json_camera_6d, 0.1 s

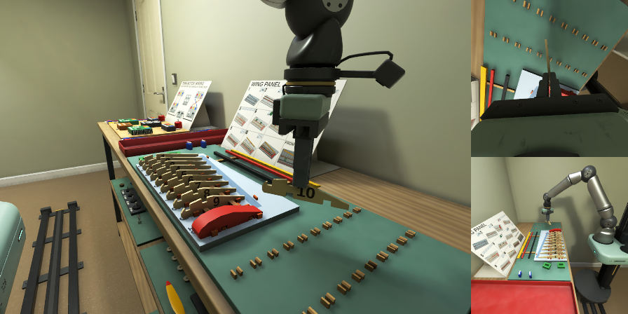R 98 31 344, 0 95 30, -45 27 -85, 3. Camera 250, 1 -95 -30
{"arm": {"position": [0.098, 0.031, 0.344], "rotation": [0.891, 0.140, -0.431, -0.453, 0.266, -0.851], "gripper": 0.003}}

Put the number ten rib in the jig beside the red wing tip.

{"arm": {"position": [0.063, 0.027, 0.353], "rotation": [0.986, 0.059, -0.154, -0.164, 0.298, -0.940], "gripper": 0.000}}
